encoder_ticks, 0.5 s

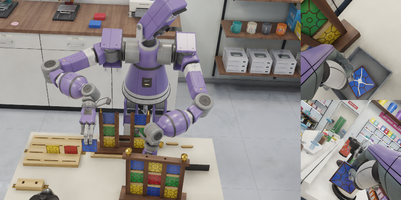R joints 84 66 -69 122 22 -59 70, 562 -237 290, 50 0 -87, 87 1 50, 0, tips 20 65 112, 21 76 126, 4 76 126, -10 38 59. L joints 83 18 -80 77 63 -78 42, 489 10 73, -46 9 -88, -84 27 47, 7, tips 20 -62 114, 20 -84 126, 3 -85 125, -10 -38 59. Torso joints 492. Base. Camera 1759 -21 1367, -81 2 -58, -1 100 5
3003,2804,1259,3439,2293,1380,2841,0,20,65,112,21,76,126,4,76,126,-10,38,59,2997,2256,1133,2929,2769,1161,2528,7,20,-62,114,20,-84,126,3,-85,125,-10,-38,59,492,0,0,2048

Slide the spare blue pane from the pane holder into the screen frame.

3004,2804,1260,3440,2294,1378,2840,0,20,68,110,21,69,125,4,72,125,-10,37,59,3089,2309,1174,3084,2788,1067,2623,7,20,-63,113,21,-85,126,4,-85,125,-10,-38,59,492,0,0,2048
